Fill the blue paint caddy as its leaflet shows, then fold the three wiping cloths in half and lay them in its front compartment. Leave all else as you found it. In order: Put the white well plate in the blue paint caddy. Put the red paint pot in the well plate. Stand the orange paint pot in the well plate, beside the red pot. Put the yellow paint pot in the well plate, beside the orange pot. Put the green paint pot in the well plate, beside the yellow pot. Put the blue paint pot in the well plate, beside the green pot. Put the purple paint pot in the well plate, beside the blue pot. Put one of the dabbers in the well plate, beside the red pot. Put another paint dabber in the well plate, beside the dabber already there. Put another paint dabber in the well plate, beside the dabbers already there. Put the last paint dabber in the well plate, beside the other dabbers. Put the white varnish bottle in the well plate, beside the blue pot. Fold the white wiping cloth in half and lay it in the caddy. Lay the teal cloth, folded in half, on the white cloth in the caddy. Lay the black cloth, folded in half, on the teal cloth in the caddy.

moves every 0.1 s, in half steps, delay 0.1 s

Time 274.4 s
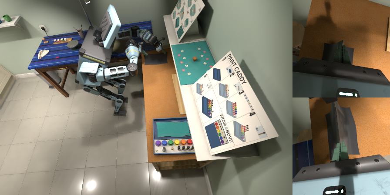C557 R471762554565576503504500400002e442730477 L520761555557582502504500400002e444729615

R485456502499490502500e508446488 L483458522500490500500
R476468503499480502500e507456477 L473468533500480500500
R470476501499476502500e507468473 L465476539500476500500
R468480501499476502500e506482475 L462482540499476502500
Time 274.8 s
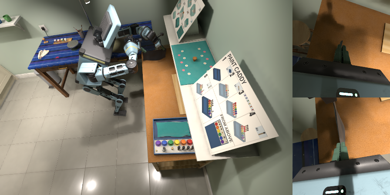C557 R468751554564577507511500401002e444719475 L517750559557582506511500401002e443724618

R468486502499476502500 L461488542499474502500
R470490503500476500500 L460490542500474500500
R474494502500478500500 L463494539502478501500
R477498501500480500500 L467498532501482503500
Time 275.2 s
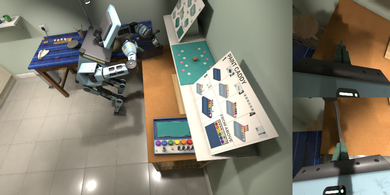C557 R462748555561577518529500404002e445717470 L508746568555582516529499404002e440723623

R480498502499484502500 L473498527499484502500
R485498502499488502500 L476498522500486500500
R489498503500490500500 L482500517500490500500
R491500501500492500500 L488500511500492500500
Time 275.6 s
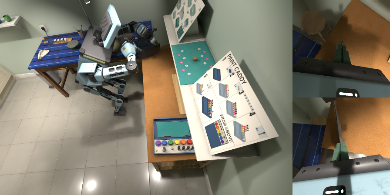C557 R458747555558578525539500408002e445717468 L503746574552582522539499408002e438723627

L494500506
hold
hold
hold
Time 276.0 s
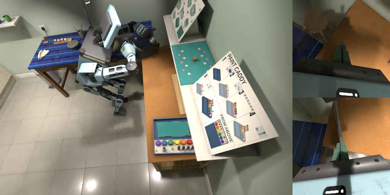C557 R456747555557578527543500410002e445718467 L500746576551582524543499410002e438723628

hold
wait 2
B501498499
B502495497
B504492495
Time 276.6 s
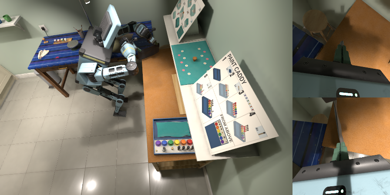C557 R456747555557578527543500410002e445718467 L501746576551582524543499410002e438723627

B506489493
B508485491
B509482489
B511479487
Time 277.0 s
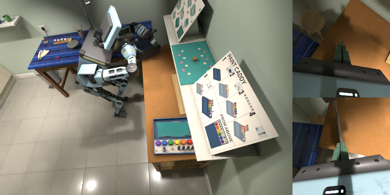C557 R459747549557578526542500409002e446718460 L503746569552582523542499409002e442723621

B512476486
B513474484
B514471482
B515469481
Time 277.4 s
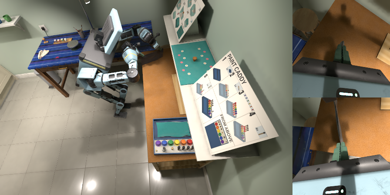C557 R465747533558578524538500407002e448718446 L510746551553582521537499407002e451723606

B517467480
B518465479
B518463478
B518462477
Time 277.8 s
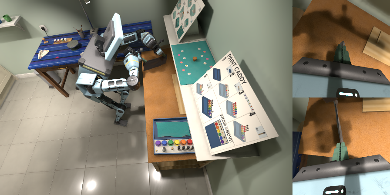C557 R472747511560578520532500405002e450718425 L518746526554582518532499405002e462723586

B519461476
B520461475
B520460475
B520460476
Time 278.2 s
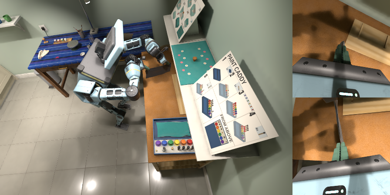C557 R478747485561578516525500403002e450718401 L525746497555582514525499403002e474723560

B519460476
B519461476
B519461476
B519462477
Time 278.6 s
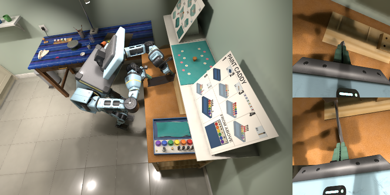C557 R482747461562578512519500402002e448718376 L530746470556582510519499402002e483723533

B518463478
B517465478
B516467479
B516469481
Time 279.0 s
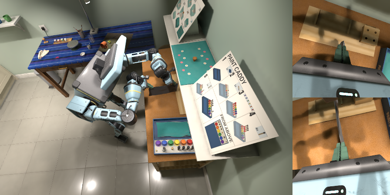C557 R485747432563578507511500401002e445718353 L533746437556582506511500401002e491723507

B515471483
B513474484
B512476485
B510479487
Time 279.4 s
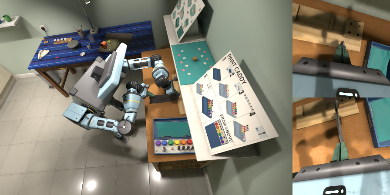C557 R485747414563578504507500400002e442718335 L534746417557582503507500400002e496723486

B509482489
B508486491
B506489493
B504492495
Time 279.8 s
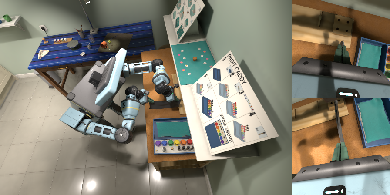C557 R485747400563578502503500400002e439718323 L534746401557582501503500400002e498723473

B502495497
hold
hold
hold
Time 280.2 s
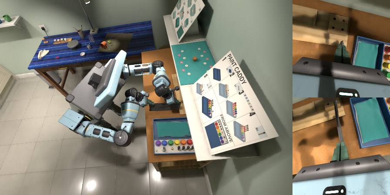C557 R485747395563578501502500400002e438718320 L534746395557582500501500400002e499723469

hold
hold
hold
hold
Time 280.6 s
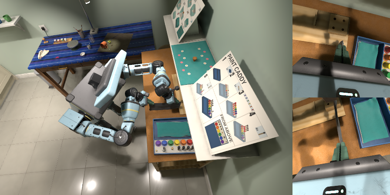C557 R485747395563578501502500400002e438718320 L534746396557582500501499400002e499723469

hold
hold
hold
hold
